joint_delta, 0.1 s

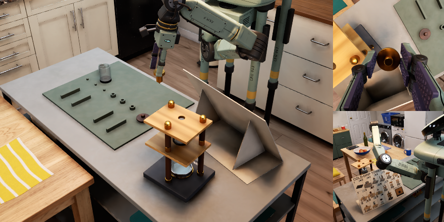R joints -61 114 57 83 64 111 1, 699 76 1166, 15 -13 -98, -63 -78 1, 39. Torso joints 613. Base. Camera 1573 860 1828, -62 -53 -58, -65 76 -1

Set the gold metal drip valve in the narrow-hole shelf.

R494511522420535511537492 B500500500
